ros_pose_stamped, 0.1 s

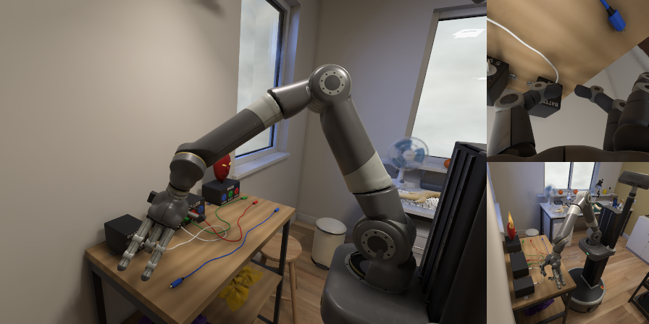R 628 223 929, 37 15 -92, -44 90 -3, 22, tips 0 -24 158, 30 124 158, 0 22 160, -30 125 157. Base. Camera 128 614 1342, 47 -85 -25, -87 -50 5
pose: {position: {x: 0.6285, y: 0.2231, z: 0.9294}, orientation: {x: -0.225, y: 0.953, z: 0.030, w: 0.201}}
gripper: {position: 0.0219}
thumb: {thumb_x: 0.0000, thumb_y: -0.0236, thumb_z: 0.1579}
index: {index_x: 0.0303, index_y: 0.1238, index_z: 0.1579}
middle: {middle_x: 0.0000, middle_y: 0.0216, middle_z: 0.1604}
ring: {ring_x: -0.0303, ring_y: 0.1246, ring_z: 0.1571}
base: {forward: 0.0000, left: 0.0000, turn_left: 0.000}

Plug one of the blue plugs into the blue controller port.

pose: {position: {x: 0.6032, y: 0.2288, z: 0.9291}, orientation: {x: -0.342, y: 0.913, z: 0.011, w: 0.222}}
thumb: {thumb_x: 0.0000, thumb_y: -0.0239, thumb_z: 0.1581}
index: {index_x: 0.0303, index_y: 0.1253, index_z: 0.1558}
middle: {middle_x: 0.0000, middle_y: 0.0217, middle_z: 0.1603}
ring: {ring_x: -0.0303, ring_y: 0.1245, ring_z: 0.1572}
base: {forward: -0.0001, left: 0.0000, turn_left: 0.000}
